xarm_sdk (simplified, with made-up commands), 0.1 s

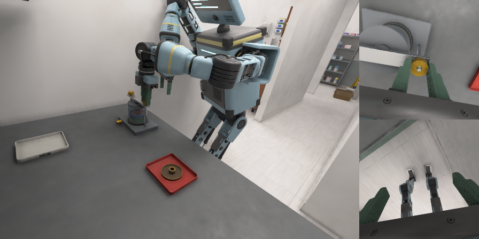R 359 -71 118, 0 0 -100, 0 -100 0, 110. L 543 181 155, 0 0 -100, -26 96 0, 27. Base. Camera 737 904 461, -41 -79 -46, -91 40 12
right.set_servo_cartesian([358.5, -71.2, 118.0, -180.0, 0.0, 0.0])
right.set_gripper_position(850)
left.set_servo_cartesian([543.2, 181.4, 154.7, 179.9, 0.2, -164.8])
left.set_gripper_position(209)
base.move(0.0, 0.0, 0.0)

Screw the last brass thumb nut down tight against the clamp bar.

right.set_servo_cartesian([358.5, -71.2, 118.1, -180.0, 0.0, 0.0])
left.set_servo_cartesian([543.3, 181.4, 154.9, 179.9, 0.2, -165.6])
left.set_gripper_position(325)
base.move(0.1, 0.2, 0.0)
